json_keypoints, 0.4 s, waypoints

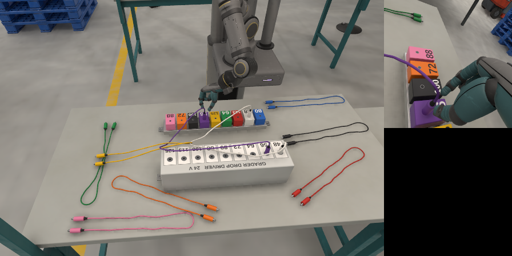R 371 -185 114, 22 -17 -96, -64 -77 -1, 7, tips 10 26 104, 14 55 105, 5 37 53. Base. Camera 1087 -281 748, -69 4 -72, 7 100 -1
{"arm": {"points": [345.2, -164.4, 229.7, 379.8, -174.7, 114.4, 362.3, -195.6, 114.3], "thumb": [10.1, 26.1, 104.2], "index": [13.9, 54.5, 105.2], "middle": [5.3, 37.4, 53.3]}, "base": [0.0, 0.0, 0.000]}

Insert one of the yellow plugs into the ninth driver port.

{"arm": {"points": [341.5, -161.0, 322.0, 377.8, -168.8, 206.6, 356.1, -194.7, 206.5], "thumb": [12.0, 20.5, 104.2], "index": [12.9, 57.5, 105.2], "middle": [5.3, 35.6, 61.1]}}
